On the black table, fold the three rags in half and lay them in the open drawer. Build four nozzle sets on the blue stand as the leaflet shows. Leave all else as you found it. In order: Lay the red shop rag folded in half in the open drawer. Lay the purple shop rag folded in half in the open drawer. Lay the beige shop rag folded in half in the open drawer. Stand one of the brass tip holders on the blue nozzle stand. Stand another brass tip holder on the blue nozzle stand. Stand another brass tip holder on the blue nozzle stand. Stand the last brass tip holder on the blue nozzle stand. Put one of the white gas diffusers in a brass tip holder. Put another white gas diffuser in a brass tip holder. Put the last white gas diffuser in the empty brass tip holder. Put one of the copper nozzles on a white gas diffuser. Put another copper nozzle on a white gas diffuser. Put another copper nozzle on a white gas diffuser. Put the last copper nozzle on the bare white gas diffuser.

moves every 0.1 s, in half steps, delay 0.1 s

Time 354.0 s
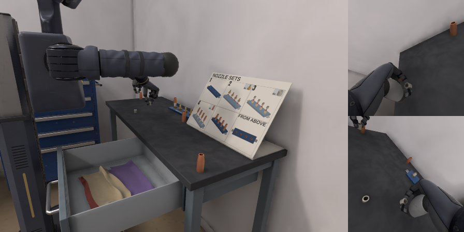C517 R471568527500600500567500574003t516534624i516560625m507545563r490542556l478541551e495509438 L440567608500600500434500425004t515467624i516440625m507455563r490458556l478459551e344501585

R560494435500512500500 L577494437500522500500
R561496433500512500500 L578496434500522500500
R562496430500512500500 L580496434499520498500e575488501
R566496427500510500500 L581496431499520498500e580486498
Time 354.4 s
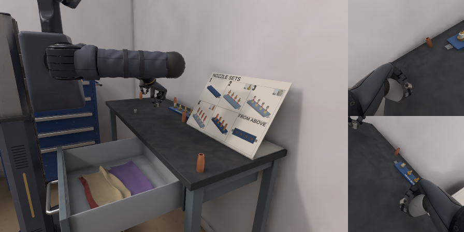C517 R482567514500600500573500569003t516534625i516560625m507545563r490543556l478541551e499509422 L454566596500600500424500435004t515467624i516440625m507455563r490457556l478458551e359498586

R571496422498510501500 L582496433500520500500e579486494
R564498430498510501500 L582498433500520500500e580490490
R549500444500508500500 L582498433500522500500e579494486
R532500465500506500500 L579498436499522498500e576496482
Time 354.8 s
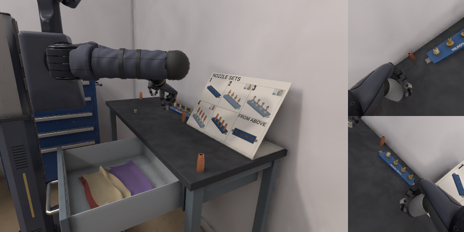C517 R496566497500600500578500563003t516534625i516560625m507545563r490543556l478541551e500509404 L474565579499600500414500449004t515467624i516440625m507455563r490457556l478458551e376496583

L575498439499520498500
L574500442500518500500
L576502443500516500500
R500500500 L579504444499514498500
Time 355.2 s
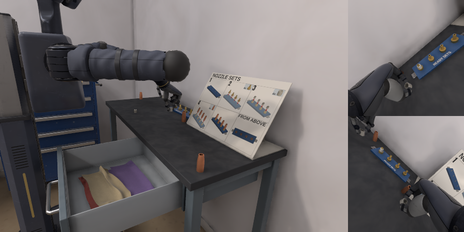C517 R498566496500600500579500562003t516534625i516560625m507545563r490543556l478541551e500509402 L488565567499600500408499460004t515467624i516440625m507455563r490457556l478458551e392497578

L579506446499512498500e575510464
L574506452499512498500e572508461
L566508460502512499500
L555512471502510499500
